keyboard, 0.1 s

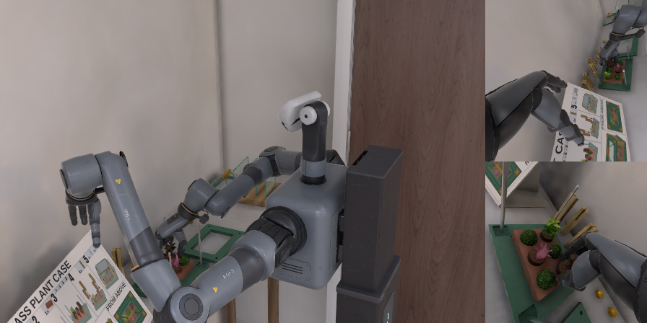R -244 957 1528, -1 100 0, -98 0 -19, 26, tips 16 25 123, 25 67 125, 6 67 124, -14 43 57. L -375 683 1210, 0 100 1, 37 1 -93, 96, tips 17 13 122, 29 -106 123, 6 -107 125, -18 -107 121. Camera 1015, -1 39 92, 100 3 0

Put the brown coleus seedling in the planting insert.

R> x15 thumb 0 -3 1
